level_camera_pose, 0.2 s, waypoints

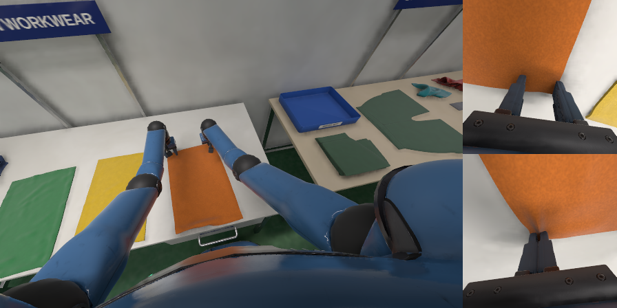R -130 757 612, -11 94 33, -94 0 -33, 5. L -344 760 534, -3 100 9, -95 0 -32, 45. Base. Head -12 55. Camera 1597, 0 82 57, 100 0 0
R468689403489594533406500467005 L414690383497600509405500468045 B500500500 E500500

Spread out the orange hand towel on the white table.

R468690403489594532406500467007 L414691384497600509405500468037
